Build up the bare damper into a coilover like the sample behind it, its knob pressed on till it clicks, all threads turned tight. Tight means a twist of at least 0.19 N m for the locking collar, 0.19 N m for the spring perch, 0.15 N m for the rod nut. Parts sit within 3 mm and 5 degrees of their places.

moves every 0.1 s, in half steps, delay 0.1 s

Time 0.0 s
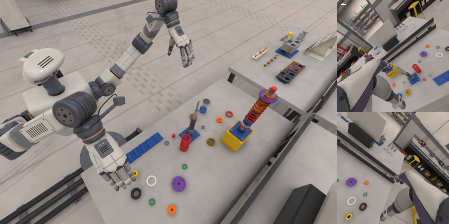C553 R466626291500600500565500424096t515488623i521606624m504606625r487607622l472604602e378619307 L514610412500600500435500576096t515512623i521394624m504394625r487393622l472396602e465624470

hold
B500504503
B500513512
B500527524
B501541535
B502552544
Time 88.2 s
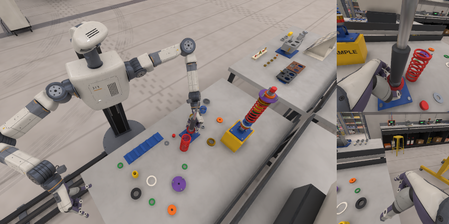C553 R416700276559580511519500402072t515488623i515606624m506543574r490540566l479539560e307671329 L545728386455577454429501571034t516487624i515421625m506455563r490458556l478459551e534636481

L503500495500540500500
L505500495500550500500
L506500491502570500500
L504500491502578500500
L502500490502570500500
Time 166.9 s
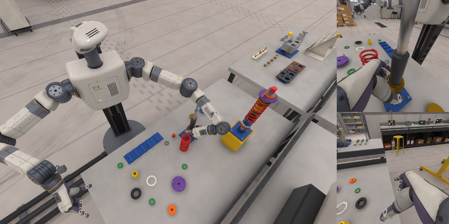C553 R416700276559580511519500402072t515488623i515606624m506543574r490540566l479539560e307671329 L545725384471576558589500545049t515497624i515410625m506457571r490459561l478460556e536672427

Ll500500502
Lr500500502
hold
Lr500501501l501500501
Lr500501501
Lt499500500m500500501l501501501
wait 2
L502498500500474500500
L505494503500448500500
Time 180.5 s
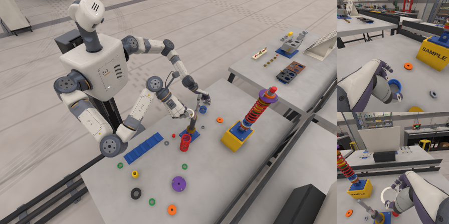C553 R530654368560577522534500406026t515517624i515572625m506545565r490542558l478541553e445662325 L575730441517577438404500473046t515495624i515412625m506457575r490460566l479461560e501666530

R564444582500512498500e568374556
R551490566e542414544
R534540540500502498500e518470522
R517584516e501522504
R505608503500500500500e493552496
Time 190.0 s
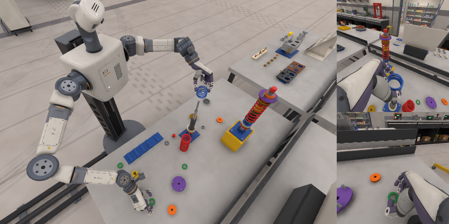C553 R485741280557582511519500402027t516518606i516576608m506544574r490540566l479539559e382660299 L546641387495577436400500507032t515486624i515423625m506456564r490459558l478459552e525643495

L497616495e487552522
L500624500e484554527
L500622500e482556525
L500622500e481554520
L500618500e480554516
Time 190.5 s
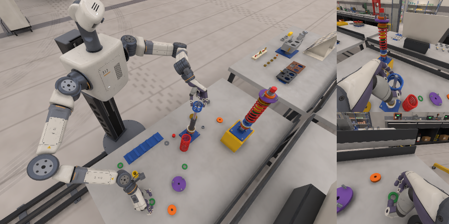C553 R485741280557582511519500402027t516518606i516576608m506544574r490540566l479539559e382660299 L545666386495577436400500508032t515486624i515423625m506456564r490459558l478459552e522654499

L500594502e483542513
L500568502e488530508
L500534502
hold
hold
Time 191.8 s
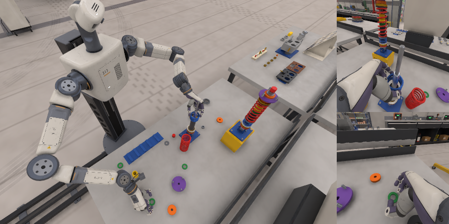C553 R485741280557582511519500402027t516518606i516576608m506544574r490540566l479539559e382660299 L545687386495577436400500508032t515486624i515423625m506456564r490459558l478459552e519663501

L500540500
L500566500
L500580500
L500588500e483534502
L500588500e484532500
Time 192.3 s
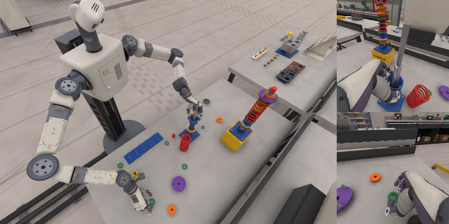C553 R485741280557582511519500402027t516518606i516576608m506544574r490540566l479539559e382660299 L545700386495577436400499508032t515486624i515423625m506456564r490459558l478459552e516670502

L500572500e486528499
L498556500e488524499
L500536500
L500524500
hold
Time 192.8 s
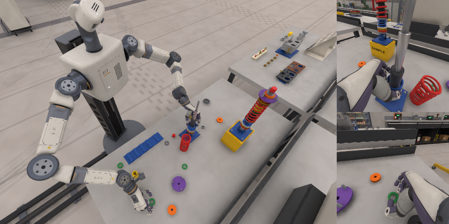C553 R485741280557582511519500402027t516518606i516576608m506544574r490540566l479539559e382660299 L545714386495577436400499508032t515486624i515423625m506456564r490459558l478459552e513674501

L500504500
L500500500
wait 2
Lt500496500i500504500
Lt500499500i500501500
Lt500502500i500498500
Lt500504500i500496500
Lt500508500i500491500m500501502r500500502l500500502
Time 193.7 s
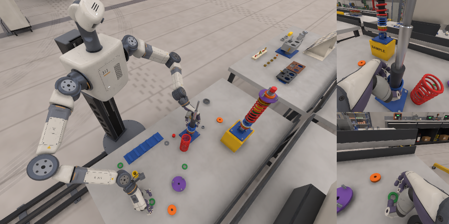C553 R485741280557582511519500402027t516518606i516576608m506544574r490540566l479539559e382660299 L545716386495577436400500508034t515488624i515422626m506456564r490459558l478459552e513675501

Lt500506500m500501506
Lt500502500m500500506r500501506l501503503
Lm500500506l501502503
Lm500500504r500501505l500500503
Lm500500503r500500502l500500503
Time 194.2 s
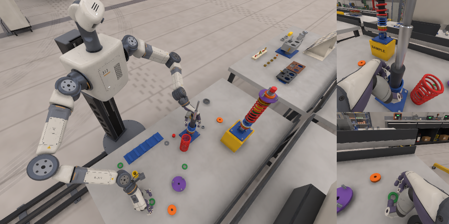C553 R485741280557582511519500402027t516518606i516576608m506544574r490540566l479539559e382660299 L545716386495577436400500508044t515494624i515413626m506456571r490460563l479461556e513675501

Lr500500502
hold
Ll500500501
L499500504
L502498519
L504496540
L511496560
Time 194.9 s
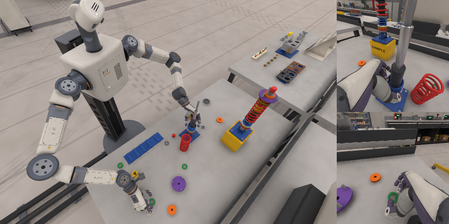C553 R485741280557582511519500402027t516518606i516576608m506544574r490540566l479539559e382660299 L545716387495577436400500508044t515493624i515413626m506456574r490460566l478461559e513675502

L518500576500498500500t500504500i500496500
L532510585500496500500e483470568
L545520592500492500500t500504500e481470566
L558530601500484500500e476474562
L562532608500478500500i500499500e473480559
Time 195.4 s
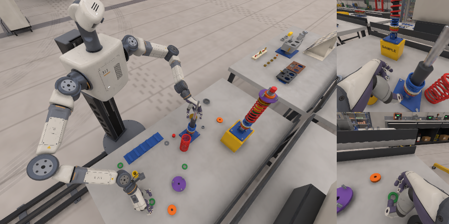C553 R485741280557582511519500402027t516518606i516576608m506544574r490540566l479539559e382660299 L551717405497577436400500505049t515497624i515409626m506456574r490460566l478461559e509669517

L563532612500472500500e472482553
L563534614500470500500e473484547
L563534614500468500500
L563534612500466500500
L564534610500466500500
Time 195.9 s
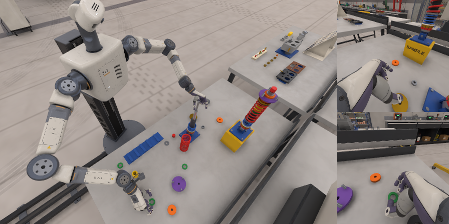C553 R485741280557582511519500402027t516518606i516576608m506544574r490540566l479539559e382660299 L568726435512577437402499480050t515498624i515409626m506456574r490460566l478461559e501664531

L564532610500466498500
L560532607500466498500e489494514
L554528598500468500500
L543522575502476500500
L530516552502482500500
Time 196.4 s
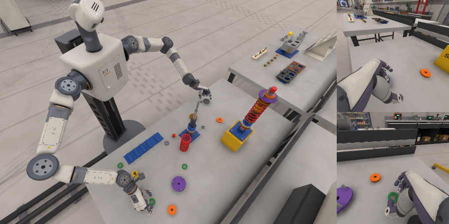C553 R485741280557582511519500402027t516518606i516576608m506544574r490540566l479539559e382659299 L582733458528576442410500456050t515498624i515409626m506456574r490460566l478461559e499663534

L515508526
L504504509500496500500
hold
hold
hold
hold
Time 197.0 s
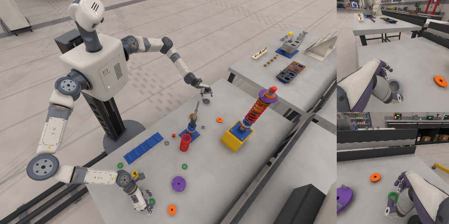C553 R485741280557582511519500402027t516518606i516576608m506544574r490540566l479539559e382659299 L586735465533577445414500449050t515498624i515409626m506456574r490460566l478461559e498664535

L500514498
L500528498
L500538500
L500538500
L500536500
L498530500
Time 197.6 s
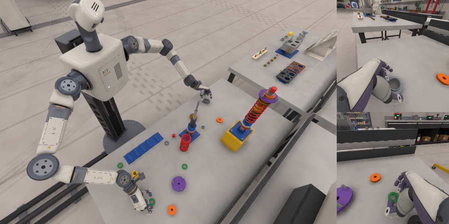C553 R485741280557582511519500402027t516518606i516576608m506544574r490540566l479539559e382659299 L587741465533577445414500449050t515498624i515409626m506456574r490460566l478461559e498668533

L500518502
hold
L500500500
Lt500495500i500504500
hold
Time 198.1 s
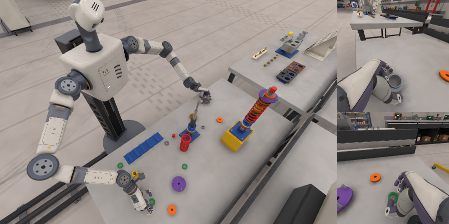C553 R485741280557582511519500402027t516518606i516576608m506544574r490540566l479539559e382659299 L586745465533577445414500449050t515498624i515409626m506456574r490460566l478461559e498671531

Lt500495500i500504500
Lt500495500i500504500
Li500504500
Lt500496500i500504500
Lt500496500i500504500
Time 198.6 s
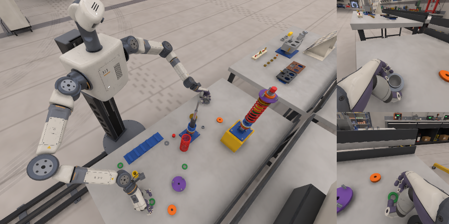C553 R485741280557582511519500402027t516518606i516576608m506544574r490540566l479539559e382659299 L586745465533577445414500449039t515490624i515416626m506456574r490460566l478461559e498670531

Lt500496500i500505500
Lt501500500i500501500
Lt500496500i500505500m500500499r500500498l501500499
Lt500494500i500507500m500500497r500500497l501500497
Lt500492499
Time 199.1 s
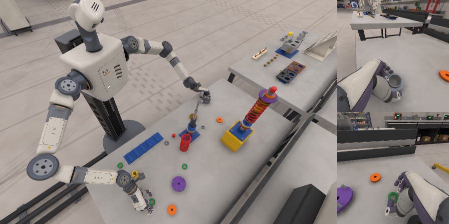C553 R485741280557582511519500402027t516518606i516576608m506544574r490540566l479539559e382659299 L586745465533577445414500449037t515489624i515418626m506456573r490460565l479461559e498670531

Li501507499m500500497r500500497l500500497
Lm500500497r500500497
Lm500500497r500500497l500500498
Lm500500497r500500497l500499498
L498488498
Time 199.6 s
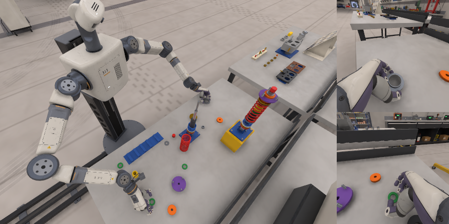C553 R485741280557582511519500402027t516518606i516576608m506544574r490540566l479539559e382659299 L586745465533577445414500449036t515488624i515419625m507456568r490460560l479460554e498670531

L497470493500502500500m500500497r500499498l500499498
L493448484500504500500
L486434472500508500500
L478420458500512500500m500499499r499499499e509456516
L472406443500516500500
